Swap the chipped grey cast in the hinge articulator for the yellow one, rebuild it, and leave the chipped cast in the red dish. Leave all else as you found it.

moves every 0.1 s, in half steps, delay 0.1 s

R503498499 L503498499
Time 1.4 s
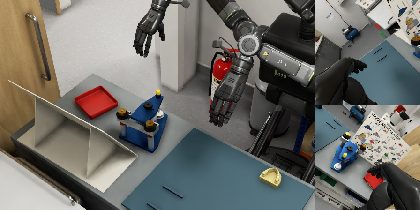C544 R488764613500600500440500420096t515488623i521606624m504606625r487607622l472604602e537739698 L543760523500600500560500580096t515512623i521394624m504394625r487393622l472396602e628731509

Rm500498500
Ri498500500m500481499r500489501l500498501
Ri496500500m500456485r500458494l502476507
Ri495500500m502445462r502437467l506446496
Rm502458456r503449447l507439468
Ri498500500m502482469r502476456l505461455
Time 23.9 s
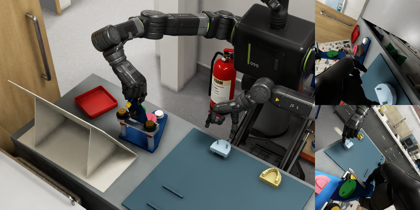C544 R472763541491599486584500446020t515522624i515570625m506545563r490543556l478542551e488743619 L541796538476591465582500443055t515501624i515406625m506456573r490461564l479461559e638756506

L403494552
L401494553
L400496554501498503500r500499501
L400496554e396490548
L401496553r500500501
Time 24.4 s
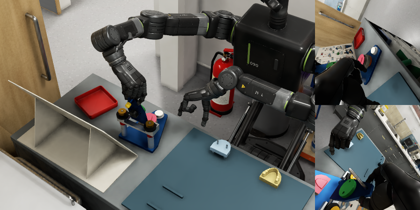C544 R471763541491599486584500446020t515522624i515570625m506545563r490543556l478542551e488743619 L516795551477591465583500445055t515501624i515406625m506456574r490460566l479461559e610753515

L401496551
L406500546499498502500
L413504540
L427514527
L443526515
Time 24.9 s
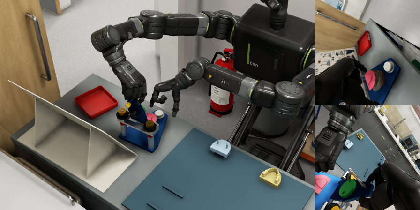C544 R471763541491599486584500446020t515523624i515570625m506545563r490543556l478542551e488743619 L491795563478591465584499446055t515501624i515405625m506456574r490460566l479461559e589755530

L466532498
L484530491
L495516491
hold
hold
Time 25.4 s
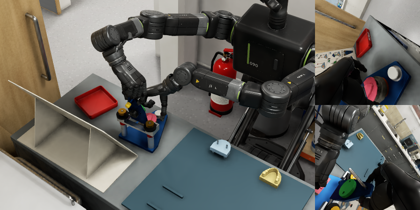C544 R471763541491599486584500446020t515523624i515570625m506545563r490543556l478542551e488743619 L484802563477591465584500446055t515501624i515405625m506456574r490460566l479461559e586759532

hold
L502508496e500502500
L498520490e500506500
L496528485500498500500
L496532485
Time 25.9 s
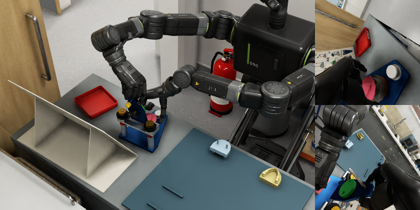C544 R471763541491599486584500446020t515523624i515570625m506545563r490543556l478542551e488743619 L484806561477591465584500446055t515501624i515405625m506456574r490460566l479461559e586760532

L497528488
L497520492
L500508496
hold
hold
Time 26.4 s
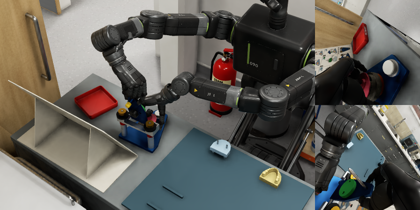C544 R471763541491599486584500446020t515523624i515570625m506545563r490543556l478542551e488743619 L482810559477591465584500446055t515501624i515405625m506456573r490460566l479461559e585763532

hold
R502500501 Lt500495500i500506500
hold
Lt500495500i500506500
Lt500495500i500506500
Lt500495500i500506500
Lt500495500i500506500
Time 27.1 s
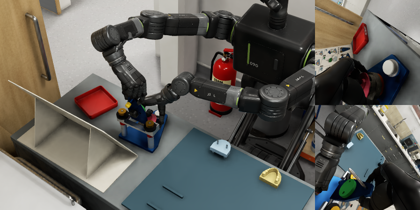C544 R471763541491599486584500446020t515523624i515570625m506545563r490543556l478542551e488743619 L482810559477591465584500446044t515494624i515414625m506456573r490460566l479461559e585763532

Lt500499500i500501500
Lt500494500i501507500r500500499
Lt500487500i501513500m500500498r500500497l500500498
Lt501482499i502519499m500500497l501500497
L503496499m500500497r500500497
L503484499t501482499i501519498m500500497r500500497l501499497
L510472498m500500497r500500497
L520462494i501518498m500500497r500500497l500500498
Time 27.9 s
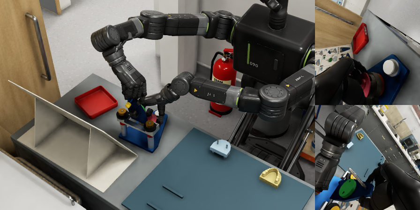C544 R471763541491599486584500446020t515523624i515570625m506545563r490543556l478542551e488743619 L482808559477591465584500446041t515492625i515416626m506456569r490460562l479460556e585762532

L540466485m500500497r500500497l500500498
L560478478500502500500
L579490469500502500500m500500497r500499497l500499498e564492443
L593498462500502500500e577490440
L604504458500502500500
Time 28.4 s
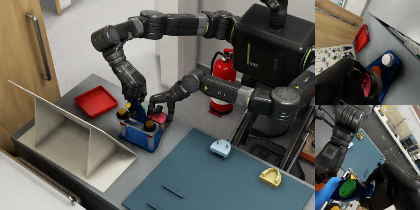C544 R471763541491599486584500446020t515523624i515570625m506545563r490543556l478542551e488743619 L495803554477591465584500445041t515492625i515416625m506456565r491460558l479460553e599759521

L608506458500504500500m500499498r499499499l500499499
L605512459
L593516462501502498500
L574526471501502498500r500498499
L552538481e550520480
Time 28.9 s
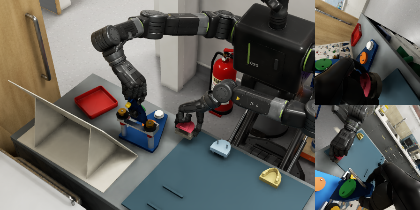C544 R471763541491599486584500446020t515523624i515570625m506545563r490543556l478542551e488743619 L520806543475590465583501444041t515492625i515416625m506455562r490459557l478459551e621762509

Rt503523493i503478493 L531540489e526516492
L513534495
L504520500
hold
hold
